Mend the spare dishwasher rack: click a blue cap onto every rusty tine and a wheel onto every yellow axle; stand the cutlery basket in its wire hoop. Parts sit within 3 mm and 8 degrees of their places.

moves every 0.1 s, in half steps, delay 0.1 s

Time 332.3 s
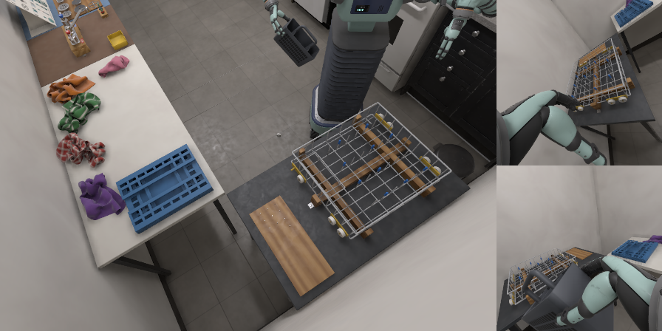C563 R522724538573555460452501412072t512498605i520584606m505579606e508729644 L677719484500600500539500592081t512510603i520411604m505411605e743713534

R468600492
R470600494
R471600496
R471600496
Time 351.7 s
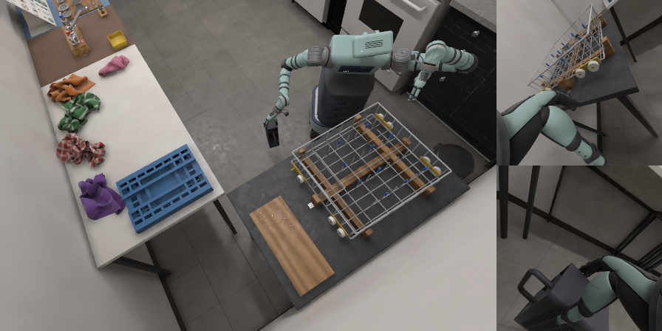C563 R501909531504596474403497476070t512499605i519583606m505580607e533859623 L677787484500600500539500592081t512510603i520411604m505411605e749780520

R498486502t500531499
hold
hold
hold
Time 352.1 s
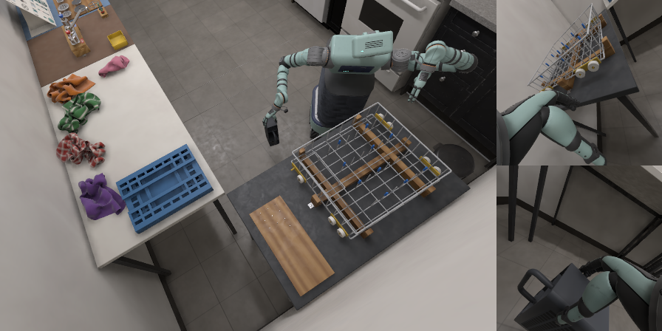C563 R500905531506596473404498471070t511499605i519583606m505580607e531856624 L677787484500600500539500592081t512510603i520411604m505411605e749780520

R500490500 L501490504
R500480500498500500500e517506495 L501480506e499484504
R500470500e527504495 L501470506e502468512
R500462502e527492493 L502460508498500500500e504456518
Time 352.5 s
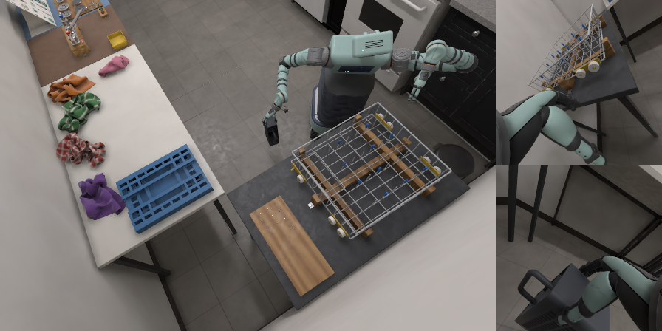C563 R500903531506596473404498471070t511499605i519583606m505580607e532856624 L677786484500600500539500592081t512510603i520411604m505411605e749779521

R500458502e525484491 L501456506e502450518
R500450500498502500500e522478489 L501450504e501444516
R500444500e523476491 L500444502e498444513
R500444502e520474490 L500444502498500500500e496446513
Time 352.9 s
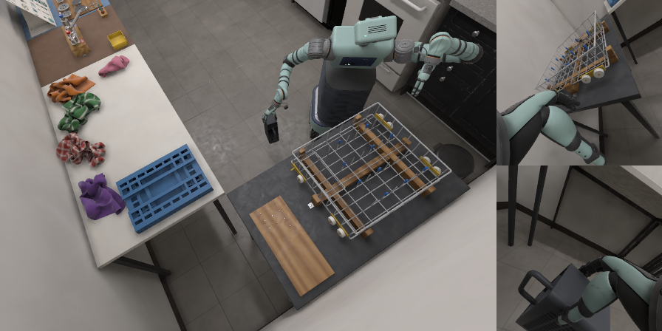C563 R500894531506596472404497472070t511499605i519583606m505580607e538853623 L677776485500600499539501592081t512510603i520411604m505411605e749767525

R500450502e516470491 L500452502e499450515
R500454502e515468491 L500458502e501452514
R502456500e515468491 L502458502e501452514
R500460502e515466491 L500458502e500454512
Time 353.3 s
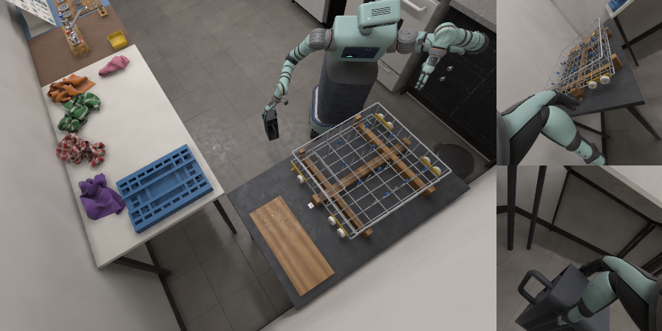C563 R500883531505596471404497472070t511499605i519583606m505580607e542846622 L677765485500600499539501592081t512510603i520411604m505411605e749755529

R500456502e515464491 L500458502e498452511
R502454502e515464491 L500456502e498450513
R500456502e513464491 L500458502e498452513
R500460502e511464492 L500460502e498456511
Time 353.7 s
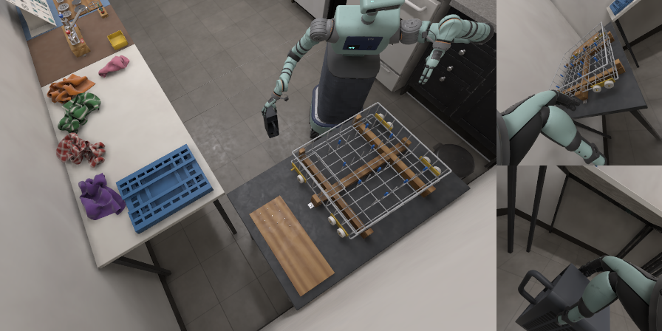C563 R500874531506596471404497472070t511499605i519583606m505580607e545838621 L677756485500600499539501592081t512510603i520411604m505411605e749744532

R500458502e513464491 L502458502e498458509
R500456502e513464491 L502458502e498456509
R500458502e511462492 L500460502e498456509
R500458502e511462492 L500460500500500500500e495456507
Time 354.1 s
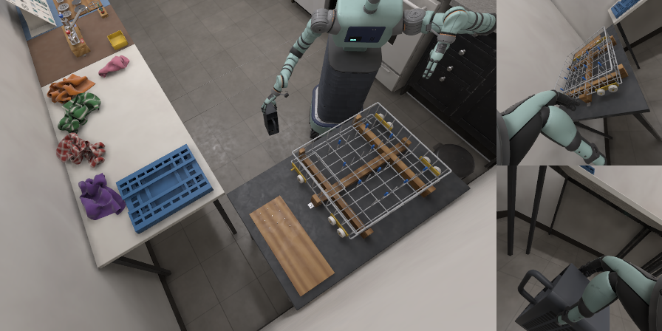C563 R500865531505596471404497472070t511499605i519583606m505580607e548830620 L677747485500600499539501592081t512510603i520411604m505411605e749734534

R500456502e512462489 L500456500e495456507
R502454500e512462489 L500458502e495456507
R502456502e512462489 L500458502e495456507
R500458502e511462492 L500460502e495458507
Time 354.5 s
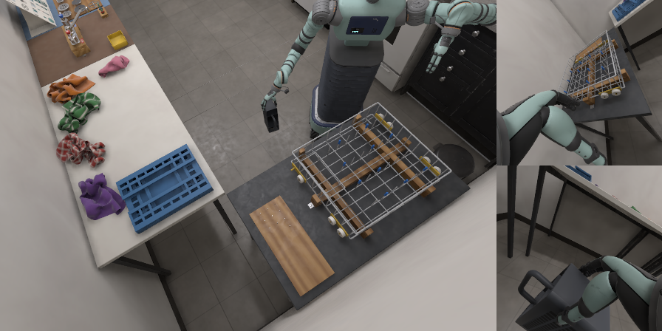C563 R500857531505596471404497472070t511499605i519583606m505580607e550822618 L677738485500600499539501592081t512510603i520411604m505411605e748724536

R500460502502500500500e511462492 L500462500500500500500e495460507
R500460502e513462491 L500460500e495460505
R500458502e513462491 L502460502e497460507
R500458502e513462491 L502462502500500500500e497460507
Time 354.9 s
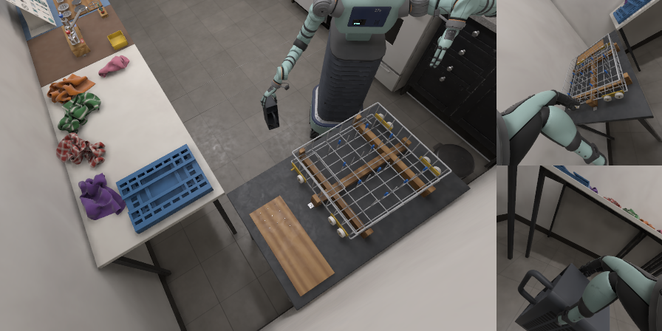C563 R500848531506596472404498472070t511499605i519583606m505580607e553813617 L677730484500600499539501592081t512510603i520411604m505411605e747715538

R500458502e515462491 L500460500e495458505
R500460502e516462489 L500462500e495460505
R500468502e516462491 L500468500500500500500e497462505
R501476504e516468491 L500476500e499470504
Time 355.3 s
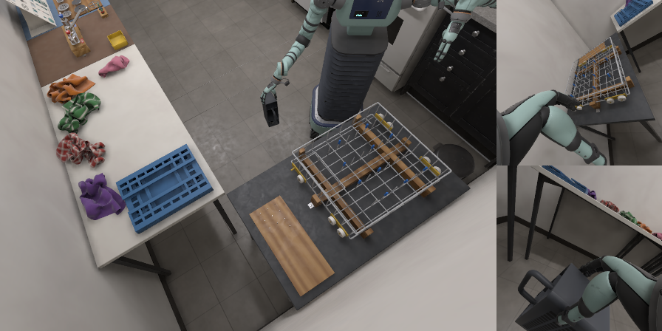C563 R500840531506596472404498472070t511499605i519583606m505580607e556805615 L677722484500600500539500592081t512510603i520411604m505411605e747706540

R501484504502500502500e516484489 L500486502e498484502
Re512498489 L500494502500500500500
hold
hold
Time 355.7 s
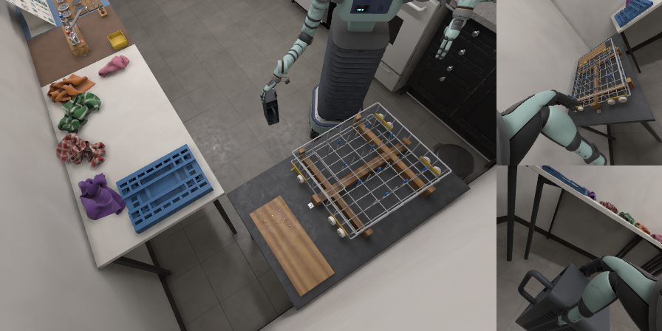C563 R500838531505596473404497472070t511499605i519583606m505580607e559800613 L677720484500600500539500592081t512510603i520411604m505411605e746701540

hold
hold
R498476500500490500500 L485502507504500507500
R495456497500480500500 L467510509507502513500
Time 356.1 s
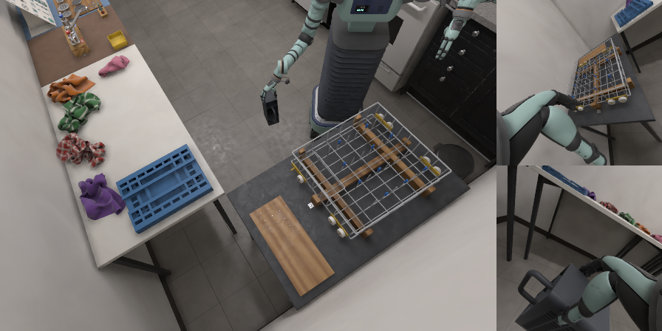C563 R500837531505596473404497472070t511499605i519583606m505580607e560801613 L677720484500600500539500592081t512510603i520411604m505411605e746701540

R491436496498476500500 L445520511507502515500
R489420494498476498500 L429526514507502515500
R488412492500476498500 L422530516507502517500
R490410492500476500500 L420532516507502517500
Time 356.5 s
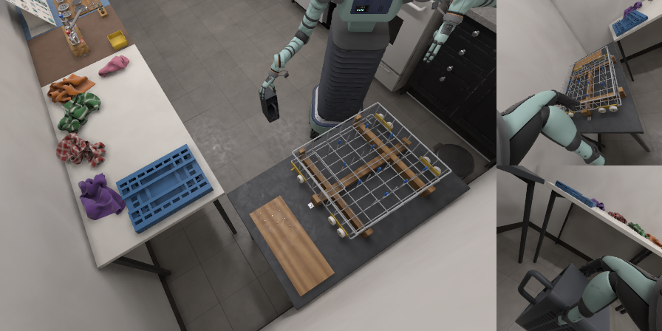C563 R498823530511596474411498455070t511499605i519583606m505580607e550798614 L663725486488599506541499591081t512510603i520411604m505411605e741705534

R493408493498476500500 L420532516507502517500
R495408497498476500500 L420532516505502517500
R497410496500476500500 L420532518505502515500
R499410496500476500500 L420532518507502515500
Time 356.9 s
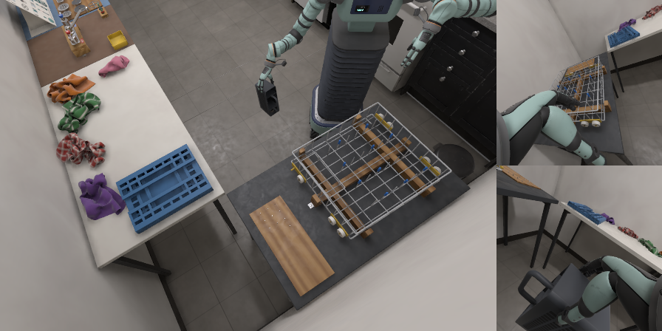C563 R497806528514596476419497441070t511499605i519583606m505580607e542794613 L647732488478597511542499591081t512510603i520411604m505411605e735709528

R500408498500476498500t502531499i499489502 L420532516507502517500
R502408500500476498500 L420532516507500517500
R506410501498476500500 L420532516507500517500
R509410502498476500500 L420532516505502517500
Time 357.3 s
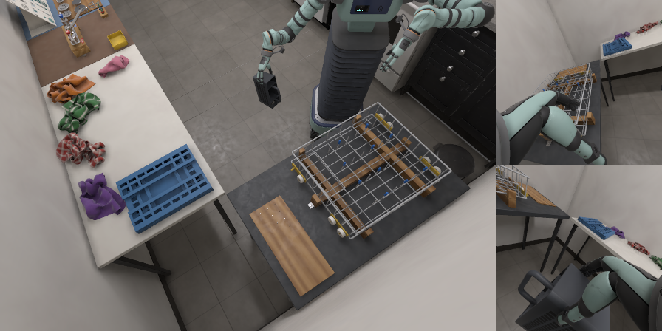C563 R497787527519596479432498427070t511499605i519583606m505580607e530787609 L628740492467593517543498590081t512510603i520411604m505411605e724715521

R511410504500476498500 L422532518505502517500
R513408504500478498500 L422532516507502517500
R515410503498478500500e453442489 L422532516507502517500
R515412505498476500500e457442488 L422534516505500517500
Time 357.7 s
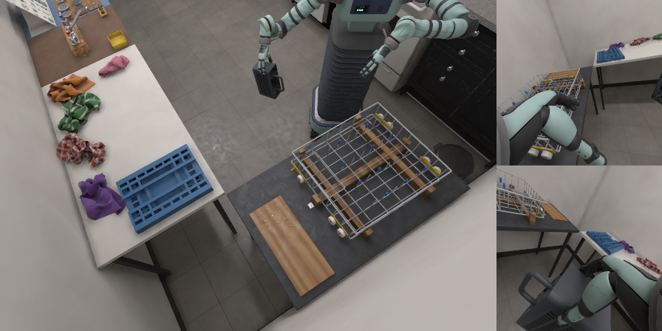C563 R499769528522596483446497416070t511499605i519583606m505580607e519775608 L609748495457587523544498590081t512510603i520411604m505411605e712723517

R520410506500476498500e458436492 L422534516505500517500
R520410508500476498500e462432493 L422532516505502517500
R520412508500476498500e466432494 L424530515505502517500
R522416508498476500500e472434493 L429530514507500515500
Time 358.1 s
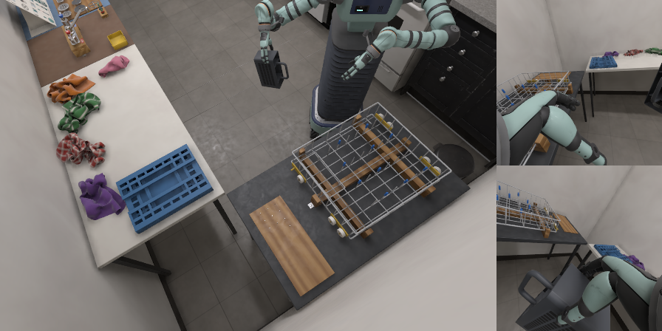C563 R502750529525596487462497408070t511499605i519583606m505580607e510761607 L590756498447580528546499589081t512510603i520411604m505411605e698733515

R520432506498478500500e480446492 L443526511507500515500
R513448506500478498500e487462488 L461518508505502515500
R509470504500486498500e494480489 L482508504502500512500
Re498494498
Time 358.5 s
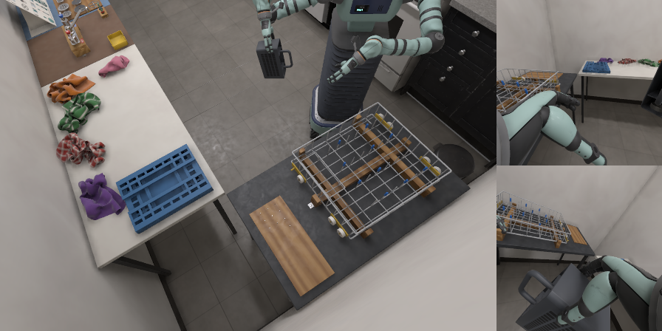C563 R506736530528596491479497402070t511499605i519583606m505580607e505749605 L577762501439572533547499588081t512510603i520411604m505411605e688741517

hold
L505496503500500500500
L502496502
hold
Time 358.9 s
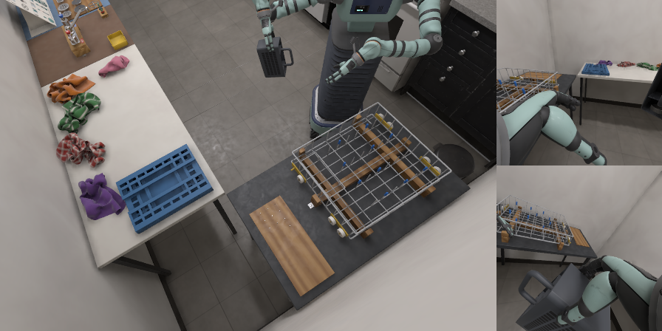C563 R506735530528596491481497402070t511499605i519583606m505580607e504748605 L576762501437571533546500589081t512510603i520411604m505411605e688743517

hold
hold
L505496503
R505494503
hold
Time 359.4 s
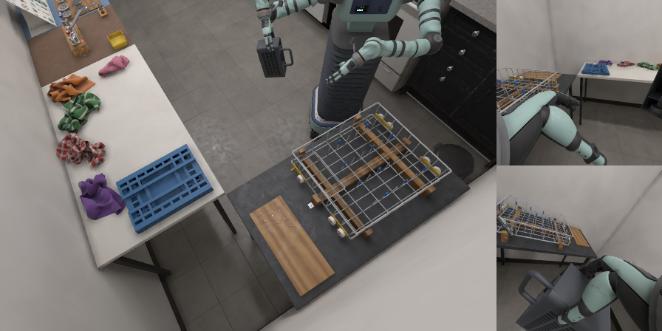C563 R506735530528596491481497402070t511499605i519583606m505580607e504748605 L576762501437571533546500589081t512510603i520411604m505411605e688743517

hold
hold
L502496502 B501499501
B503495504
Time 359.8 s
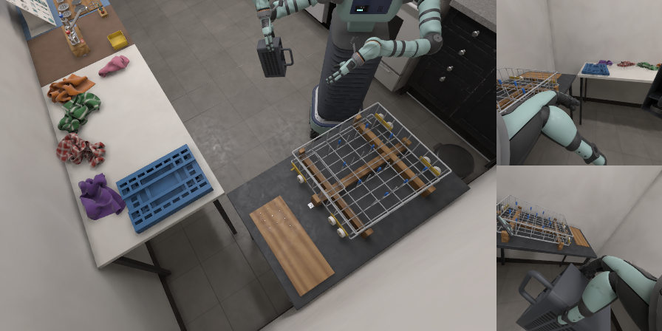C563 R506735530528596491481497402070t511499605i519583606m505580607e504748605 L576762500437571533546500589081t512510603i520411604m505411605e688743517

B506490507
B510484511
B513479515
B516474519
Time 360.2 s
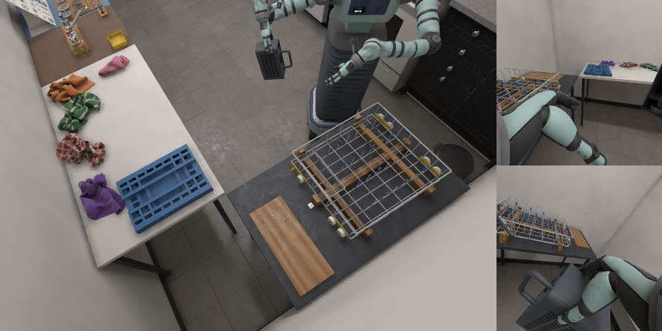C563 R504735524528596492483497401070t511499605i519583606m505580607e500748600 L574762497436571531544500590081t512510603i520411604m505411605e685743516

B520470523
B523465526
B526461529
B528457532
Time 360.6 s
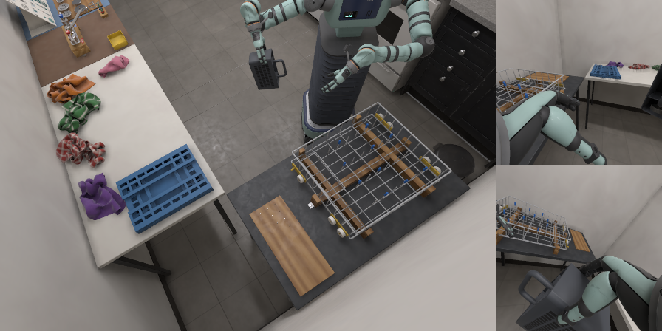C563 R495735507529596494490497401070t511499605i519583606m505580607e487748584 L567762485434571526537500593081t512510603i520411604m505411605e678743513

B531454534
B533450537
B535447539
B537445541
